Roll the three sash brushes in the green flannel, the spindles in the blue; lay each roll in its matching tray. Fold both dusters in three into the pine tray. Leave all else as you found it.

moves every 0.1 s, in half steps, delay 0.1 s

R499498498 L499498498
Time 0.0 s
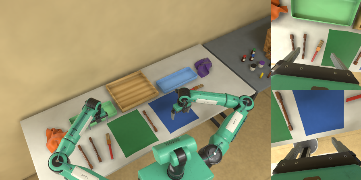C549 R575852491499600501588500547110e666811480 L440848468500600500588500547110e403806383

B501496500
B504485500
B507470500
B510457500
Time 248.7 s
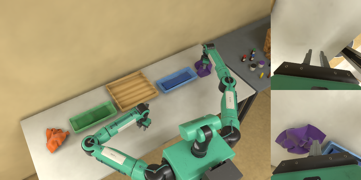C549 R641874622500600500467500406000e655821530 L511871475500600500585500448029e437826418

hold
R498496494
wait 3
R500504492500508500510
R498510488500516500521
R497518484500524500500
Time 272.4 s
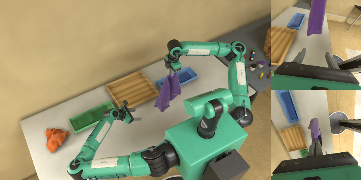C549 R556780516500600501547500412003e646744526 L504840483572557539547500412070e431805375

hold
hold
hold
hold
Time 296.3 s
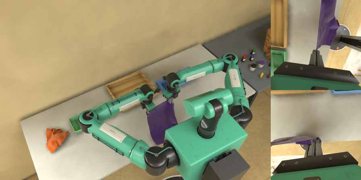C549 R556836507501600500579500561003e645773531 L520837486507600504550500414002e442774427

R479538536 L479538534
R479538536 L478538536
R481538535 L479538534
R481538535 L481540533
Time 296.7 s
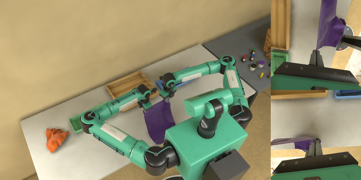C549 R552844514501600500579500561003e642778531 L515844493507600504551500414002e443779428

R481540533 L479538534
R483540532 L479538534e510518512
R481538535 L479538534e510516512
R481538535 L479540534e513518515
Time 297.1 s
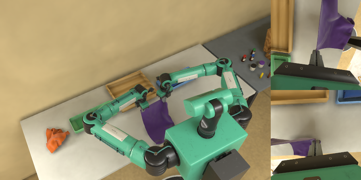C549 R547853523501600500579500561003e638782531 L511854502507600504550500414002e445783431

R481538535 L481540533
R481540535 L481538533
R481540533 L479538534
R483540534 L478540532
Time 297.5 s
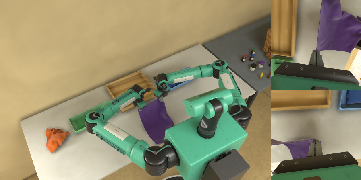C549 R543861530501600499579500561003e633787531 L507862508507600504550500414002e448788434

R483540532 L478540532
R483540532e467518495 L480540531
R483540534 L480540531
R481540535502500501500 L480540531
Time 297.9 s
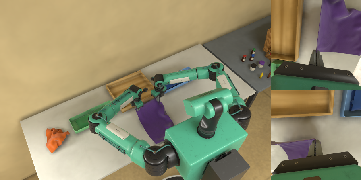C549 R539871538501600499579500561003e628791530 L502872517507600504550500414002e452793437

R483542532 L480542531
R485542532502500499500 L480542531
R486544529 L482544529
R487544527 L484544524
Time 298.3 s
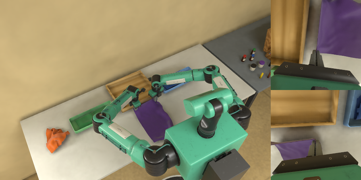C549 R535881545501600500579500562003e621796528 L498882524508600504550500414002e456799440

R489538520 L487538519e524520516
R494526514 L491526511e519514515
R498512507 L495510506e513510509
Le507504504
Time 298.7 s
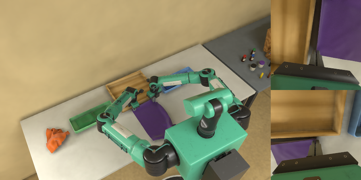C549 R533887548501600500579500562003e617800527 L496888527507600504550500414002e459802442

hold
hold
hold
R505482494 L503482491
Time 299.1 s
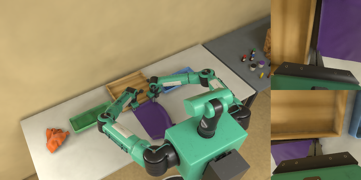C549 R533887548501600500579499562003e617800527 L496888527507600505550500414002e460802442

R508464485 L507464483
R513442475501500502500 L513444475
R517430468 L517430468499500498500
R521426464 L520426463e475464487
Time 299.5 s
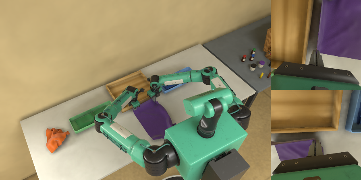C549 R535876543500600501579500562003e623794529 L499877522508600505550500414002e455797439

R521428460 L521426460e474460483
R523428458 L524430457e479464487
R524428457 L524430457e481466487
R526430454 L524430457e480466483
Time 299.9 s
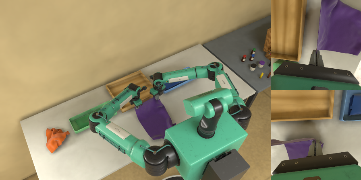C549 R539863536500600501579500562003e630787531 L503864514508600505550500414002e449788435

R526430454 L524430457e483466484
R524430457 L524430457
R524430457 L524430457
R524430457 L524432457
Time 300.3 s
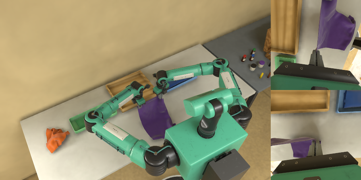C549 R545847526499600501579500562003e636779532 L509848505508600505550500414002e445781431

R524432457 L525432459
R524432457 L524432457
R524432457498500499500e508486500 L524432457e493464492
R524432457e514464498 L523432458498500499500e496462493
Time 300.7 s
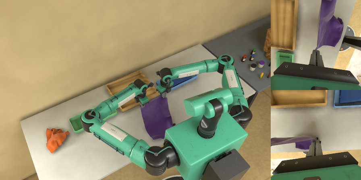C549 R550833517500600500579500562003e641774532 L514834496508600505550500414002e443774428

R525432459495500497500e510454497 L525432459495500497500
R524432457493500496500 L524432457493500496500
R523432458493500496500 L523430458493500496500
R523432458493500496500 L523432458493500496500
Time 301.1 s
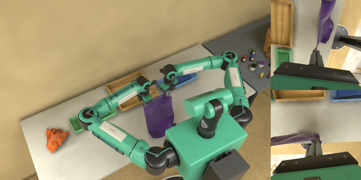C549 R555819509502600496578501562003e644765531 L518819487510599500550495414002e442767427

R525430459494500495500 L524432457493500496500
R524430457494500495500 L524432457493500496500
R524432457493500496500 L524430457493500496500e503464495
R524434457492500494500e505466494 L524432457493500496500
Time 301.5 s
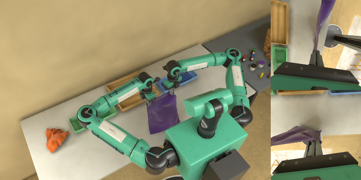C549 R560804500505599491578502562003e646759530 L523805479513599495550489414002e443760425

R526434454492502494500e504462493 L526434454493500496500
R528442448492502494500 L530442447492500494500
R534452439489500493500 L534452439489500493500
R536460434488500493500 L538460434488500493500
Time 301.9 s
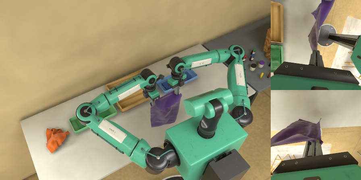C549 R565794490509599486579502562003e647752528 L529795469517598490550483415002e443754424

R540468431488500493500 L540468431486500494500
R543480428485500492500e508490498 L543482428485500492500e504492499
R542496426485500492500e508496498 L542496426487500491500
R539512429485500492500e504508501 L541512429487500491500
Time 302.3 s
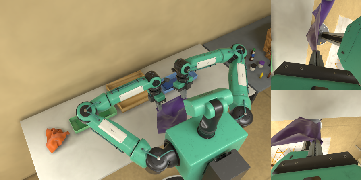C549 R574790476514596476579504561003e649750528 L538791455521596481549473417002e444751424

R536528434487500491500e504518505 L537528436487500491500
R524550457e500528506 L525552459
R512566478e499538509 L511566480
R504562493e500538508 L504562493
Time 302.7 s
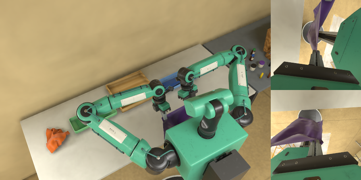C549 R580802466518594471579504561003e649755529 L543802445525594475548466419002e443757426

R503546495e502528506 L503544495
R503522495 L501522496500500500500
R501506496 L501506496
hold
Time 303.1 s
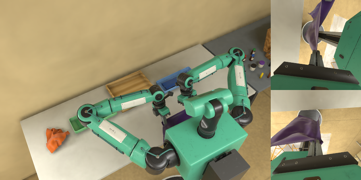C549 R580806466517594471579504561003e649758529 L543807445525594475548466419002e443760426

hold
hold
hold
hold
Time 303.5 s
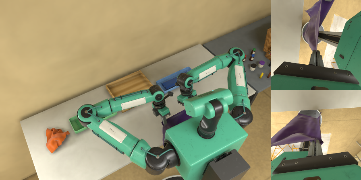C549 R579806466517594471579504561003e649758529 L543807445525594475548466419002e443760426

hold
R501498498
hold
hold
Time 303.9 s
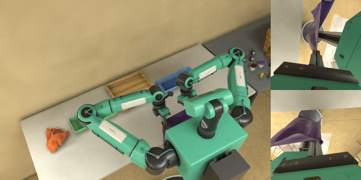C549 R580806466517594471579504561003e649758529 L543807445525594475548466419002e443760426

hold
hold
hold
hold
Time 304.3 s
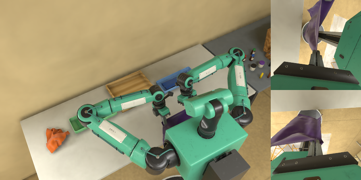C549 R579806466517594471579504561003e649758529 L543807445525594475548466419002e443760426

hold
hold
hold
hold
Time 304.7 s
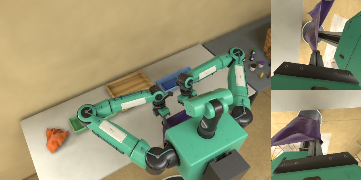C549 R579806466517594471579504561003e649758529 L543807445525594475548466419002e443760426

hold
hold
hold
hold
